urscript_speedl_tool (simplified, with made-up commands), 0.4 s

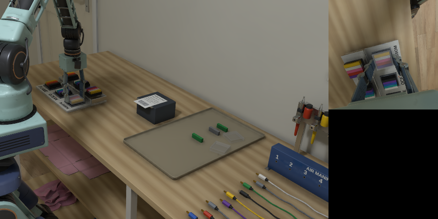R -335 727 1529, 0 100 1, -77 0 -64, 57. Base. Camera 1533, 3 45 89, 100 -6 0

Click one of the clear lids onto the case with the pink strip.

speedl(in_tool([0.000, 0.000, -0.033, 0.00, 0.00, 0.00]), a=5)
rq_move(164)
set_base([0.000, 0.000, 0.000])
